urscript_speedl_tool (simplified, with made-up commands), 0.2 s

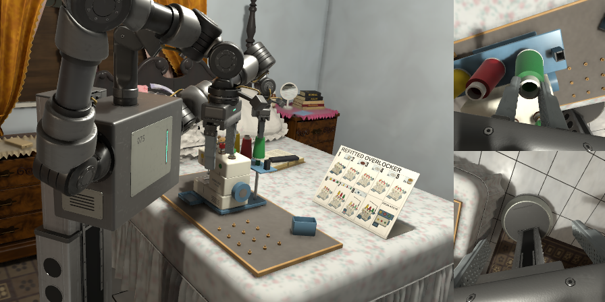R 6 306 922, 0 100 0, -34 0 -94, 110. L 177 498 1827, 0 100 0, 8 0 -100, 25. Base. Camera 1529, 2 30 95, 100 -7 0

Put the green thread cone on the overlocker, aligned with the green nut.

right: speedl(in_tool([0.000, 0.000, 0.000, 0.00, 0.00, 0.00]), a=5)
right: rq_move(0)
left: speedl(in_tool([-0.001, 0.002, 0.103, 0.00, 0.00, 0.00]), a=5)
left: rq_move(254)
set_base([0.000, 0.000, 0.00])
